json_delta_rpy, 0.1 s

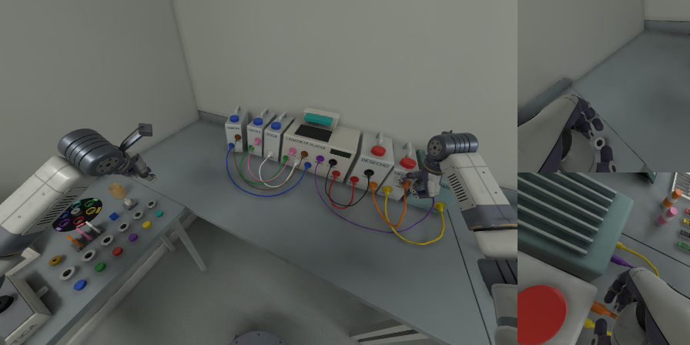R 568 -544 98, 43 31 -85, -46 -73 -50, 13, tips 17 27 106, 17 67 108, 6 44 74, -10 40 66, -21 39 59. L 530 340 197, 19 -22 -96, -74 -67 0, 13, tips 17 -28 107, 17 -67 108, 7 -44 74, -10 -40 66, -21 -39 60. Base. Head 0 43. Camera 133 0 580, 73 0 -68, 0 -100 0

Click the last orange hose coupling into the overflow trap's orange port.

{"right": {"position": {"x": -8.1, "y": 0.9, "z": 8.0}, "rotation": {"roll": -0.8, "pitch": 0.1, "yaw": 1.8}}, "left": {"grip": 0.14}}
